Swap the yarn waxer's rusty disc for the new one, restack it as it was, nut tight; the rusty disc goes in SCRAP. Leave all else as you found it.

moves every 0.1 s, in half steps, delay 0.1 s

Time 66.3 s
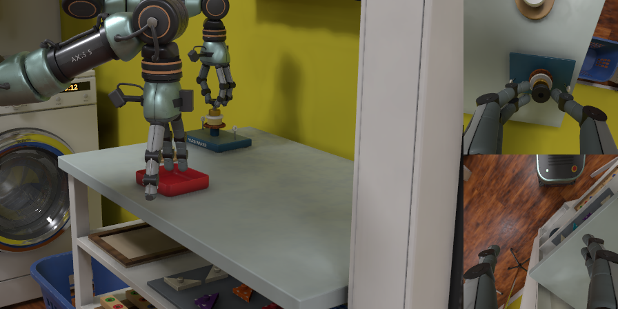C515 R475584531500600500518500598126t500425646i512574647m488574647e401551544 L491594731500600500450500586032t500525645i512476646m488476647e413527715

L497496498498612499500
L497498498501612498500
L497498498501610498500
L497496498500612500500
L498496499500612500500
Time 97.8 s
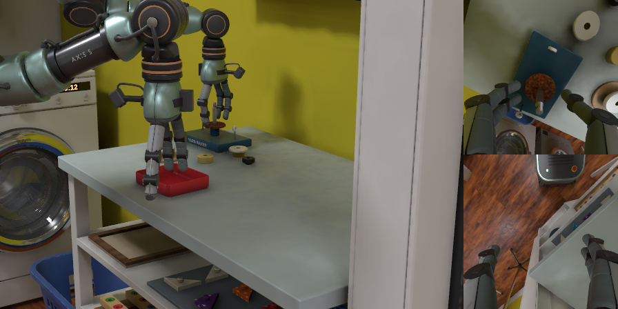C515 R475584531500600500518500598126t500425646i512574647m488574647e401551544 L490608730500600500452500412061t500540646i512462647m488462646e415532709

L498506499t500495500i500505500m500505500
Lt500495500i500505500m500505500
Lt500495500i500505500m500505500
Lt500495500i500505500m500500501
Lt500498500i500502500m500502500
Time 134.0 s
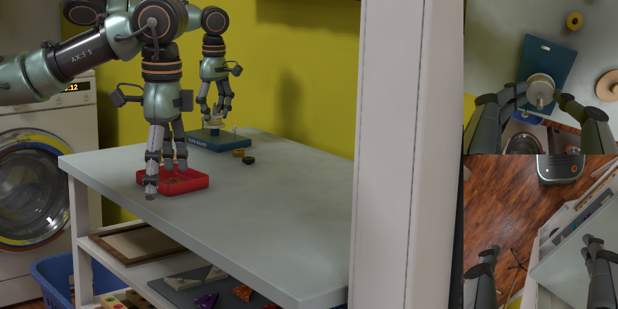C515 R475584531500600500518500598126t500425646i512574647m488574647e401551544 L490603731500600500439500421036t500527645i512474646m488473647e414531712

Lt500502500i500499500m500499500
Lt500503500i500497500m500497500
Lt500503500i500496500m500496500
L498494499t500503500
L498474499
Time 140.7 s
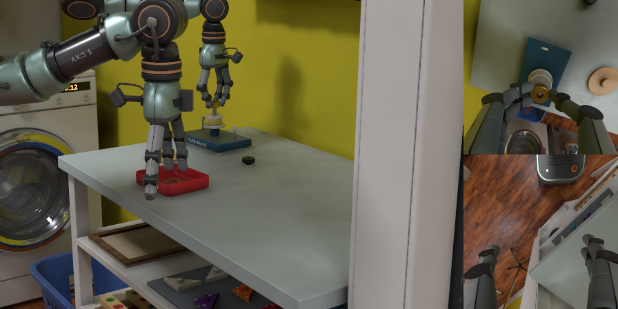C515 R475584531500600500518500598126t500425646i512574647m488574647e401551544 L490595730500600501439500421020t500520645i512482646m488482647e412528715

hold
L498500499
L498498499
L498498499
L499498502
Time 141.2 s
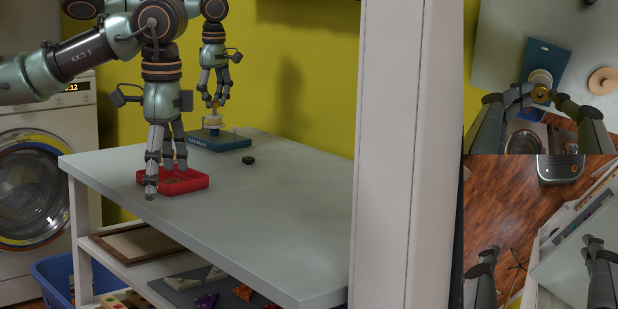C515 R475584531500600500518500598126t500425646i512574647m488574647e401551544 L490595731500600500439500421020t500520645i512482646m488482647e413528715

L497498500
L496498499
L494498498
L494498498
hold
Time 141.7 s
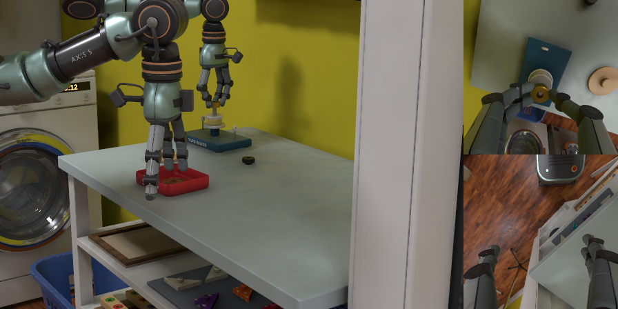C515 R475584531500600500518500598126t500425646i512574647m488574647e401551544 L490595731500600500439500421020t500520645i512482646m488482647e412528715

L495498497
L496498495
L498498496
hold
L500498497
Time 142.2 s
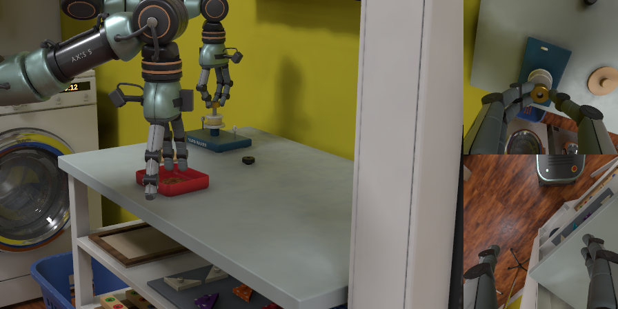C515 R475584531500600500518500598126t500425646i512574647m488574647e401551544 L490595730500600501439500421020t500520645i512482646m488482647e412528715

L501498498
hold
L499498502
hold
L496496499
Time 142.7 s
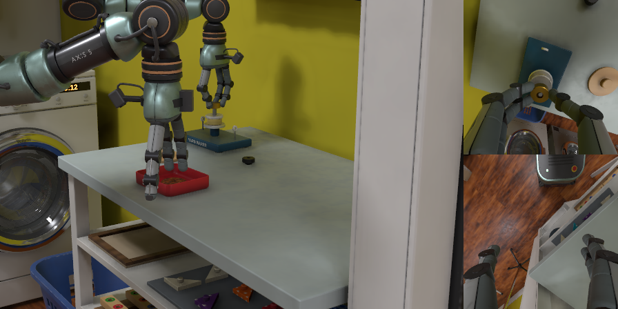C515 R475584531500600500518500598126t500425646i512574647m488574647e401551544 L490596731499600500439500421021t500520645i512482646m488482647e413528715

L494498498
L497500498
L497502498
hold
hold
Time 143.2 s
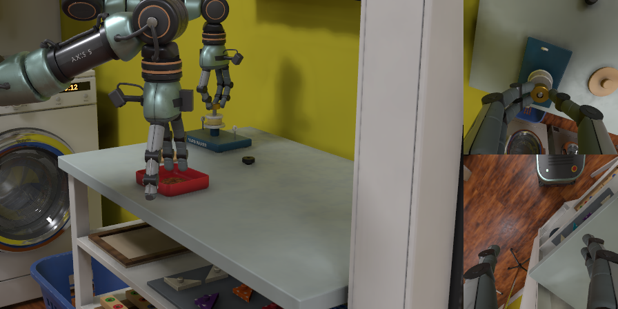C515 R475584531500600500518500598126t500425646i512574647m488574647e401551544 L490596730500600500439500421020t500520645i512482646m488482647e413528715

hold
L496510499
L496520499
L496516499
L497506500
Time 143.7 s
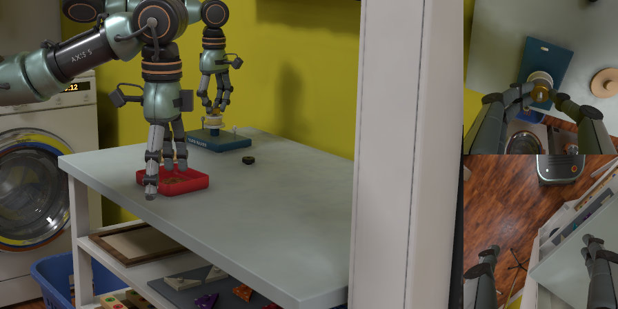C515 R475584531500600500518500598126t500425646i512574647m488574647e401551544 L490600730500600500439500421020t500520645i512482646m488482647e413529713

hold
L496498499
hold
hold
Lt500490497i500508498m500510497
Lt500496499i500503499m500503499
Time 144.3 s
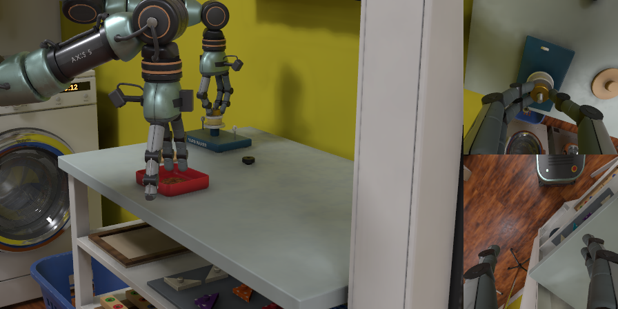C515 R475584531500600500518500598126t500425646i512574647m488574647e401551544 L490600730500600500439500421021t500520645i512482646m488482647e413530713

Lt500501500i500499500m500499500
Lt500502500i500498500m500498500
Lt500503500i500497500m500497500
L498494499t500504500i500496500m500496500
L500474497t500510500i500489500m500488500
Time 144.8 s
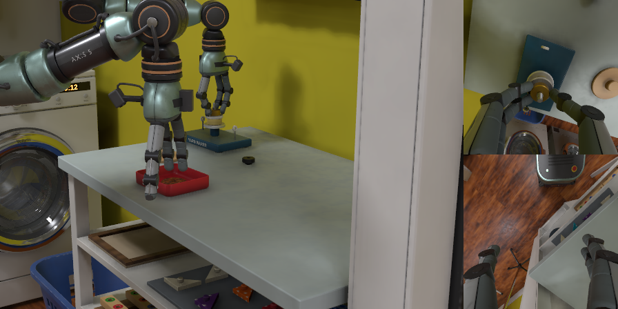C515 R475584531500600500518500598126t500425646i512574647m488574647e401551544 L490600731499600500439500421026t500523646i512479647m488480647e413530713

L498452496
L500452493m500492499
L503460485
L512480465
L522498444
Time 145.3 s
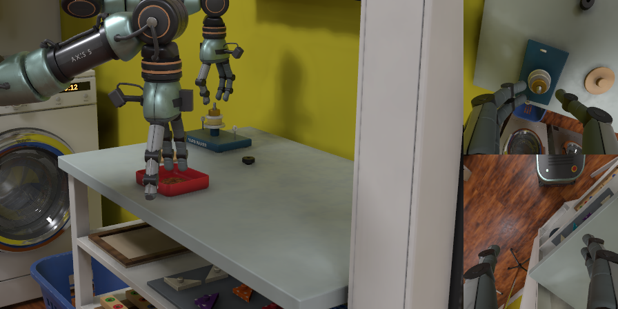C515 R475584531500600500518500598126t500425646i512574647m488574647e401551544 L491591729500600501439500421046t500532646i512469647m488469647e413527715

L531520424
L535534415
L537542409
L536542410
L534544409
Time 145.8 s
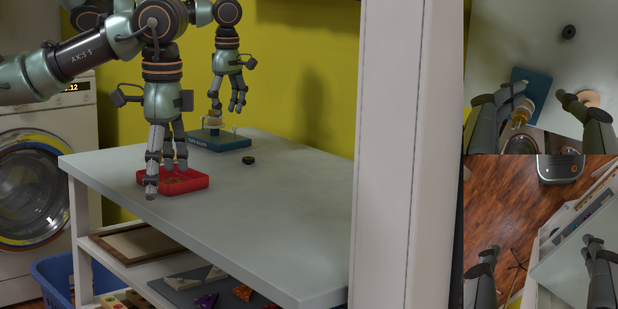C515 R476584531500600500518500598126t500425646i512574647m488574647e401551544 L501599707499600500439500421047t500532646i512469647m488469646e422538697

L533542414
L532538420
L530534426
L519524448
L508512471
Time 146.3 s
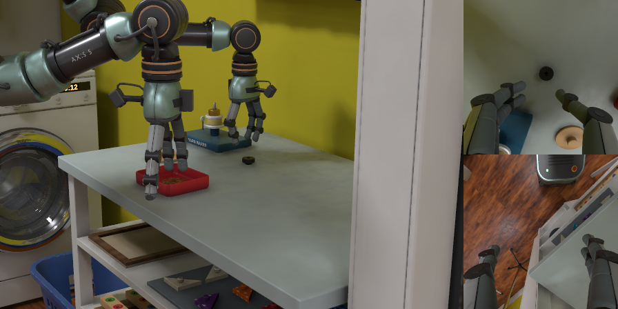C515 R475584531500600500518500598126t500425646i512574647m488574647e401551544 L510610686499600500439500421047t500532646i512469647m488469646e431541679

L501506488
L498504496
hold
hold
L500498500
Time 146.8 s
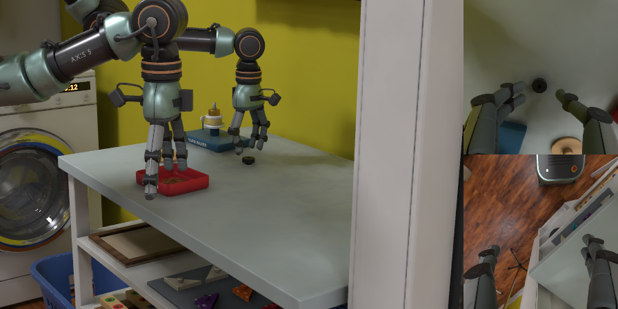C515 R475584531500600500518500598126t500425646i512574647m488574647e401551544 L511612683499600500439500421047t500532646i512469647m488469646e432541678

hold
hold
L496496499
hold
hold
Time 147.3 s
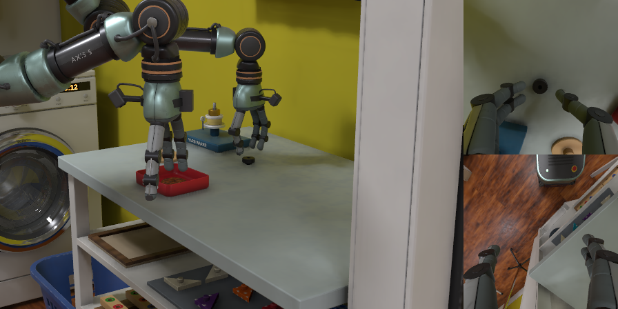C515 R475584531500600500518500598126t500425646i512574647m488574647e401551544 L511612683500600500439500421047t500532646i512469647m488469646e432541678

L497508500t500496500i500505500m500504500
L497520500t500495500m500505500
L497526500t500495500i500505500
L497524500t500495500i500505500m500505500
L497518498t500495500i500505500m500505500
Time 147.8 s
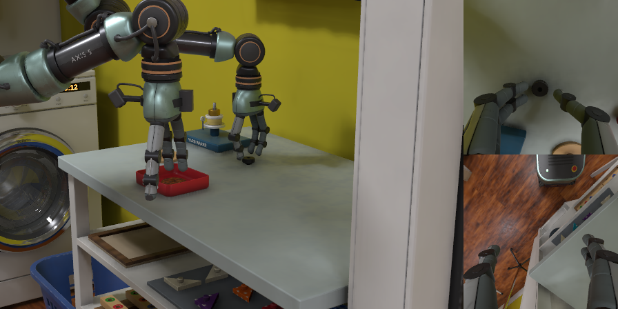C515 R475584531500600500518500598126t500425646i512574647m488574647e401551544 L511618684499600500439500421036t500527646i512474647m488474646e433540677

L497510498t500495500i500505500
Lt500495500i500505500m500504500
Lt500495500i500505500m500504500
Lt500495500i500505500m500504500
Lt500497500i500502500m500504500
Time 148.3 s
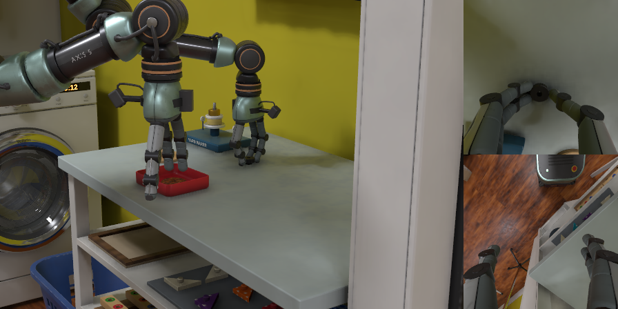C515 R475584531500600500518500598126t500425646i512574647m488574647e401551544 L511619684500600500439500421023t500520646i512480647m488480646e434540676

Lt500500499i500500499m500504500
Lt500498499i500502499m500499500
Lt500493498i500506498m500503499
Lt500487496i500510497m500507497
L497494500t500484494i500513496m500511496
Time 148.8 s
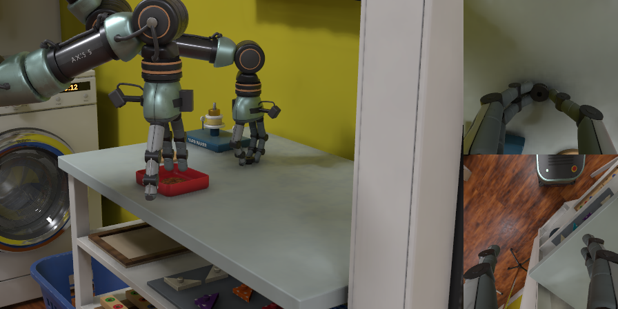C515 R475584531500600500518500598126t500425646i512574647m488574647e401551544 L511619684500600500439500421021t500519645i512481647m488481646e434540676

L497476500t500486495
L495460504500494500500
L490456518500478500500
L484458533500458500500
L476458552500432500500
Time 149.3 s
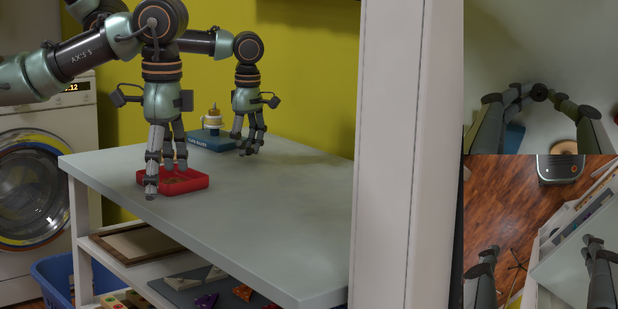C515 R475584531500600500518500598126t500425646i512574647m488574647e401551544 L509611687500600501453500412019t500518645i512481647m488482646e430541681

L470454564498414499500
L468452570498406499500
L467452572500406500500
L467452572500404500500
L467452572500404500500
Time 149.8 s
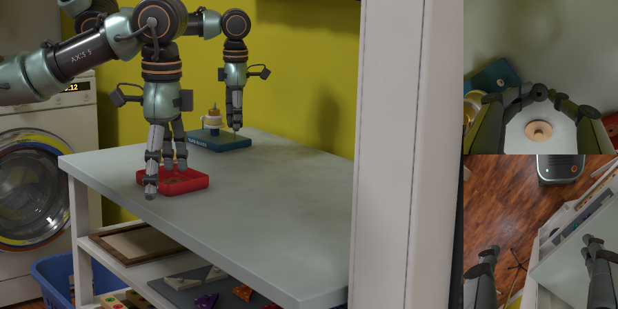C515 R475584531500600500518500598126t500425646i512574647m488574647e401551544 L502600704500600500526500403019t500518645i512481647m488482646e421538699

L467452572499402502500
L468454570499404502500
L471464563500416500500
L473476557500424500500
L476492549500432500500
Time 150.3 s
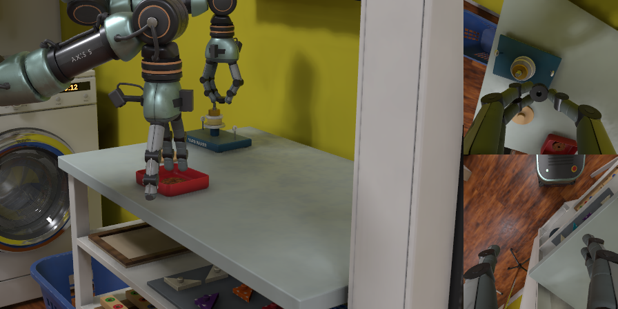C515 R475584531500600500518500598126t500425646i512574647m488574647e401551544 L494589723500600500589500455019t500518645i512481647m488482646e414528714

L478502546502436501500t500491496i500509497m500506498
L486506527502462501500
L494504508500486500500
Lt500490497
L498500496
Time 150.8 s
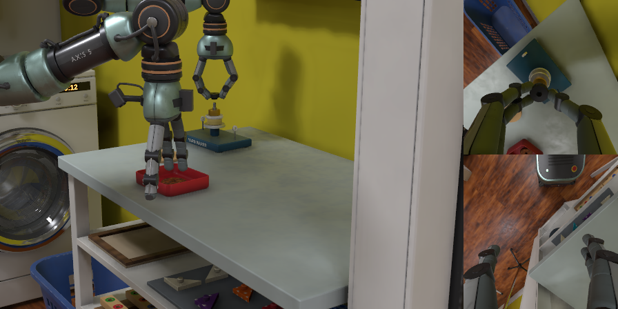C515 R475584531500600500518500598126t500425646i512574647m488574647e401551544 L491591731500600500600500490020t500518645i512481647m488482646e413526717

hold
hold
hold
L497498498
L496500495
L496502495
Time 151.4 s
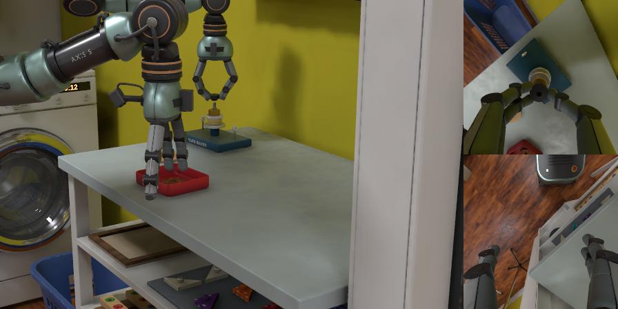C515 R475584531500600500518500598126t500425646i512574647m488574647e401551544 L491591730500600500600500490020t500518645i512481647m488482646e413526716

L497504498
L498506499
L498506499
L498506499
L496504499
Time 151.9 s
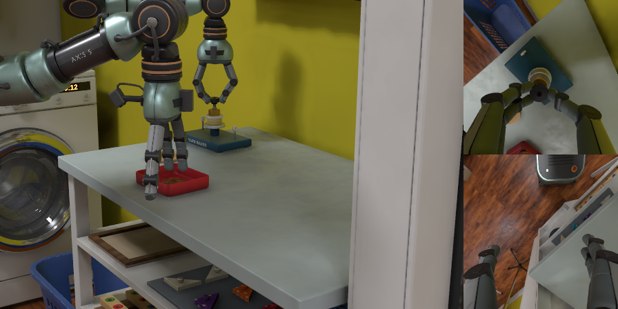C515 R475584531500600500518500598126t500425646i512574647m488574647e401551544 L491594730500600500600500490020t500518645i512481647m488482646e413527715

hold
L496498499
Lt500489496
hold
L497498498500508500500t500488495i500510497m500508498
L497498498500546500500t500486495i500511497
L497498498500588500500t500486494i500512496m500509497
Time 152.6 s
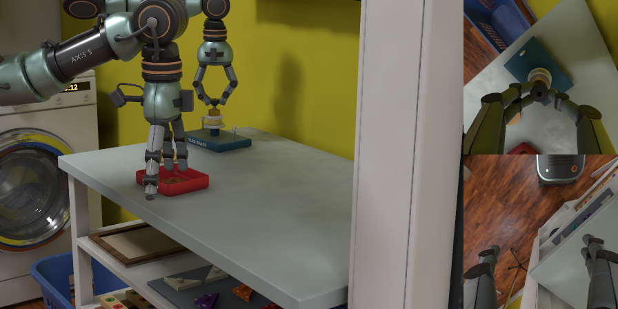C515 R475584531500600500518500598126t500425646i512574647m488574647e401551544 L491594730500600500597500476019t500518645i512481647m488483646e413527715

L494498498500606500500t500490496i500509497m500505498
L494498498500612500500
L496498499500610500500t500490497
L496496499498612499500i500509498
L496496499498612499500
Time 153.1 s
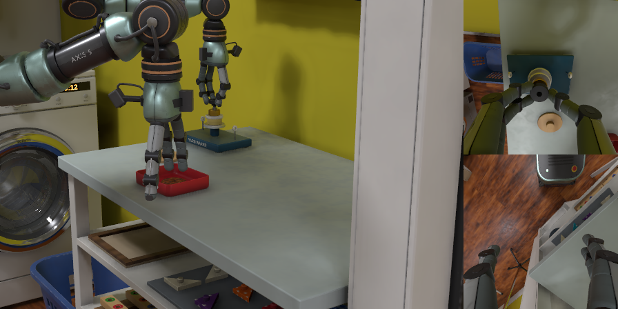C515 R475584531500600500518500598126t500425646i512574647m488574647e401551544 L490594730499600500531500405020t500519645i512481647m488482646e412527715

L496498499501614498500
L496498499501614498500i500509497
L494498501500612500500
L497498500500610500500
L497498500500614500500
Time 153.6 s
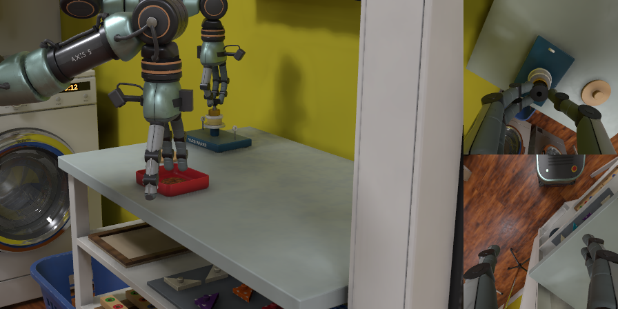C515 R475584531500600500518500598126t500425646i512574647m488574647e401551544 L490594730500600500441500419020t500518646i512481647m488482646e412527716

L497498500500614500500
L497498500500614500500
L497498500500612500500
L497498500500614500500
L500498500500612500500i500510497
